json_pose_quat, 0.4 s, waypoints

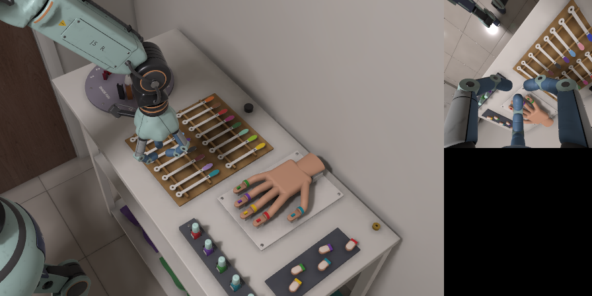R 377 -81 976, 1 0 -100, 98 21 1, 21, tips 0 -19 132, 16 10 133, -16 9 133. Base. Camera 93 -723 1829, 37 52 -77, 82 -57 0
{"arm": {"position": [0.377, -0.081, 0.976], "rotation": [0.003, 0.629, 0.777, 0.002], "gripper": 0.021, "thumb": [0.000, -0.019, 0.132], "index": [0.016, 0.010, 0.133], "middle": [-0.016, 0.009, 0.133]}, "base": [0.000, 0.000, 0.000]}

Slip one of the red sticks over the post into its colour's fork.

{"arm": {"position": [0.376, -0.081, 0.976], "gripper": 0.022, "middle": [-0.016, 0.010, 0.133]}, "base": [0.010, 0.030, 0.000]}
